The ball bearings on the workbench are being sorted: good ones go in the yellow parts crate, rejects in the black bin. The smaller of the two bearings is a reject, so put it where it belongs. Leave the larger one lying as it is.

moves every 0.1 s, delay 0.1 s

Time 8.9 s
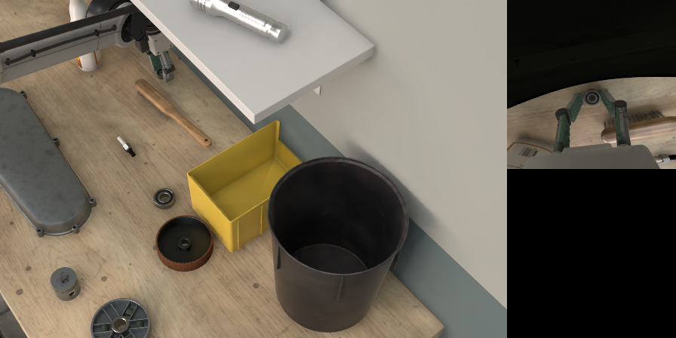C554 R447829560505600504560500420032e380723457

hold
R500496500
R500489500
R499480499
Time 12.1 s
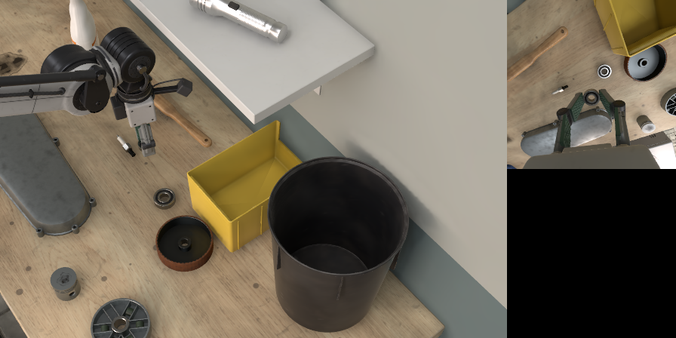C554 R448792473501600501533501406032e358681402

R513474428498513502500
R515473429499513502500
R517472430499513502500
R520471432499513502500
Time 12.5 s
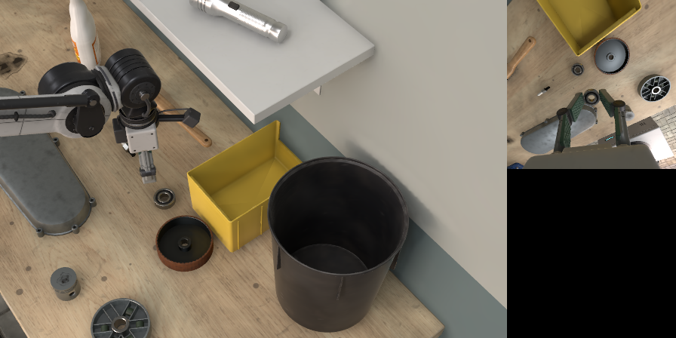C554 R453784451499600500520501402032e351678392

R524470434499513503500
R528469436499513503500
R532468438499513503500
R536468440499513502500
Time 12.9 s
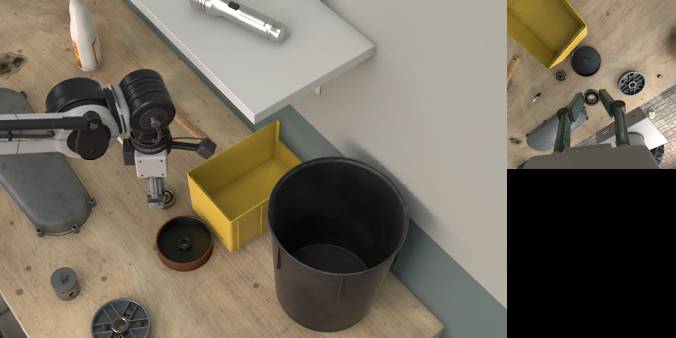C554 R460775430496600501506501400032e349677387

R539468442499513502500
R543469444499513502500
R546469446499512502500
R550470449500512502500
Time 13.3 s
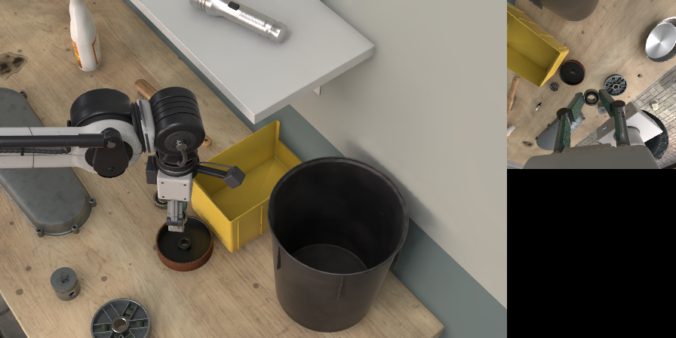C554 R472765413493600501492500400032e353678385

R554472453500512501500
R558474457500512501500
R562477463500511501500
R566481470500511502500
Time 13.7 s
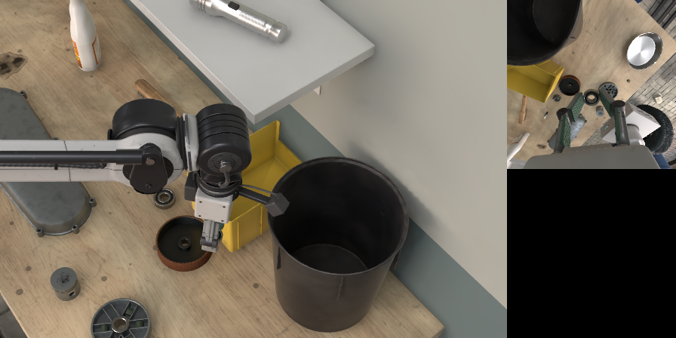C554 R489756398491600502480500402032e365681384

R571485479500510502500
R573491491500510501500
R574496502500510501500
R572502513500509500500
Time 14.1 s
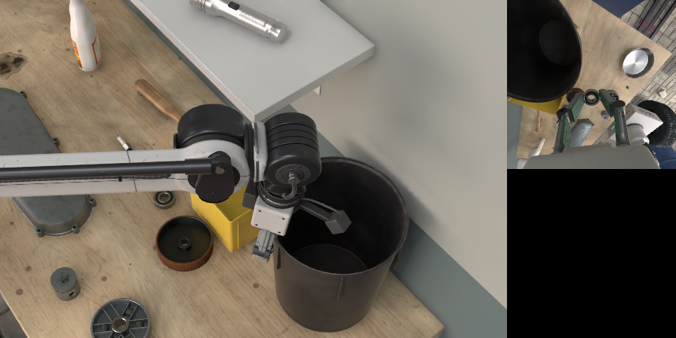C554 R510751392489599504469500405032e386690383

R568507522500507500500
R559510526
R548510527
R535509522
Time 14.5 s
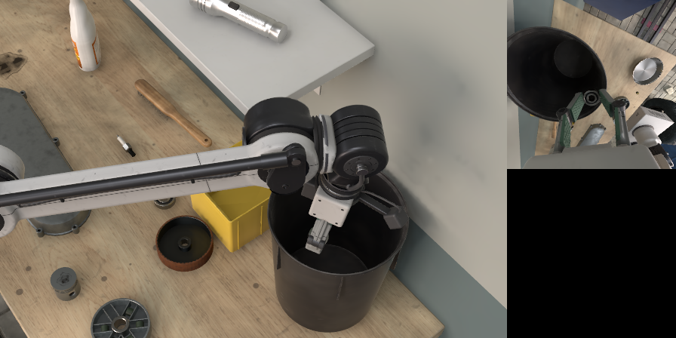C554 R531753398488599504462499407032e409707386

R523507516
R513504510
hold
hold
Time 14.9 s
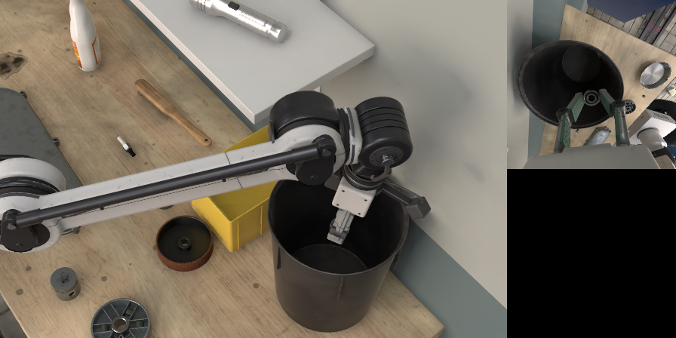C554 R538755403489599504462500407032e421721389

hold
hold
R501510502
R502522505
R503537508
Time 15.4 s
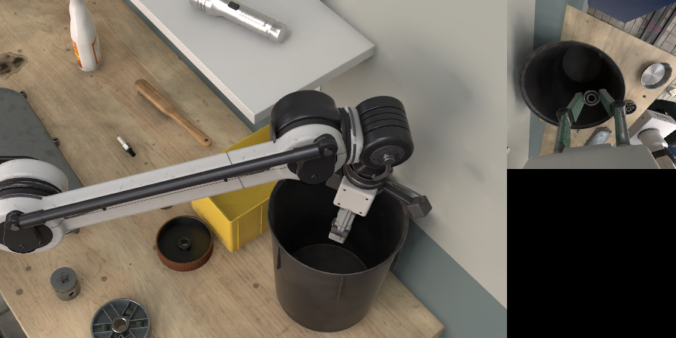C554 R538755403489599504462500407032e421722389

R504549510
R504558512
R505563513
R505566514
